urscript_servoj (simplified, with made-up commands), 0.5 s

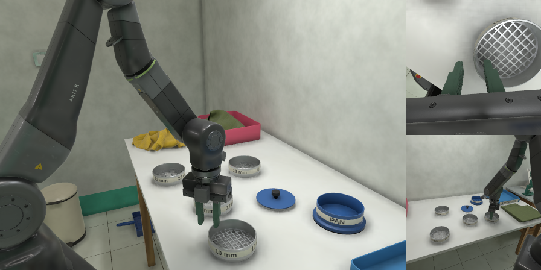R joints 12 40 106 0 34 -31, 436 -144 65, 0 0 -100, 33 -94 0, 30. Torso joints 475. Base. Camera -54 -565 520, 71 62 -33, 64 -76 -5
servoj([0.2036, 0.6996, 1.8532, 0.0010, 0.5903, -0.5418])
rq_move(185)
set_torso([0.475])
set_base([0.000, 0.000, 0.0000])

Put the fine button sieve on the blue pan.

servoj([0.2056, 0.7773, 1.8589, 0.0014, 0.5061, -0.5440])
